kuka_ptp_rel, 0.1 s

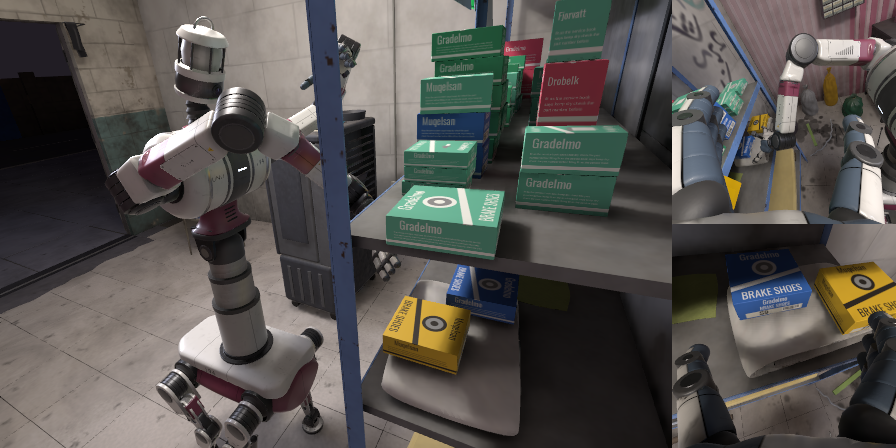R joints 121 -7 41 89 -116 -65 -152, 672 -34 123, 80 -28 -53, -25 -96 14, 126, tips 0 -89 136, 23 88 138, 0 88 138, -23 88 138. L joints 143 76 85 112 -19 -59 33, 361 184 530, 18 -95 -25, -90 -6 -42, 126, tips 0 76 145, 23 -74 147, 0 -74 147, -23 -74 147. Torso joints 262. Camera 873 -720 523, -46 80 -39, 88 47 -8

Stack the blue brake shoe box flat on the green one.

R: PTP_REL {A1 -1.25, A2 0.65, A3 -0.45, A4 -2.38, A5 -0.73, A6 2.67, A7 -1.20}
L: PTP_REL {A1 0.04, A2 0.11, A3 0.03, A4 0.00, A5 0.02, A6 -0.09, A7 0.01}
